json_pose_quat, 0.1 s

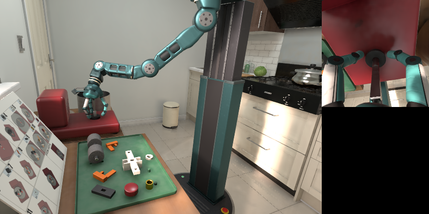R 533 -293 86, 0 0 -100, -85 -52 0, 65, tips 0 -41 152, 35 20 152, -35 20 152. Base. Camera 824 664 445, -58 -75 -31, -80 60 4
{"arm": {"position": [0.533, -0.293, 0.086], "rotation": [0.002, -0.873, 0.488, 0.000], "gripper": 0.065, "thumb": [0.000, -0.041, 0.152], "index": [0.035, 0.020, 0.152], "middle": [-0.035, 0.020, 0.152]}, "base": [0.000, 0.000, 0.000]}

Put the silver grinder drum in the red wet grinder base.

{"arm": {"gripper": 0.068, "thumb": [0.000, -0.042, 0.152], "index": [0.037, 0.021, 0.152], "middle": [-0.037, 0.021, 0.152]}}
